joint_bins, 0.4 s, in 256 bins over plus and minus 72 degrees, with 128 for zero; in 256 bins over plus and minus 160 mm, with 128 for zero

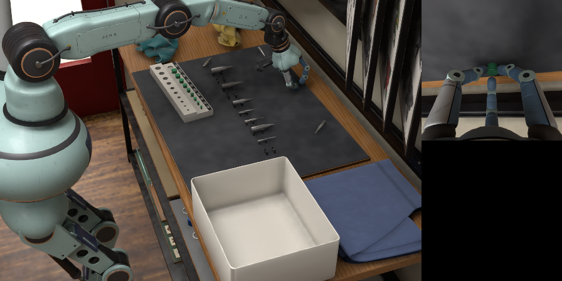R joints -8 77 30 -11 45 -36, 767 88 34, 37 -6 -93, 60 78 18, 18, tips 0 -17 147, 16 10 147, -13 8 145. Torso joints 282. Base. Camera -45 -1430 1151, 25 74 -62, 94 -34 -3

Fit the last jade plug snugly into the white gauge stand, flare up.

125 113 155 123 117 137 6 128 128 128 128 128 128 128 128 128 128 128 128 128
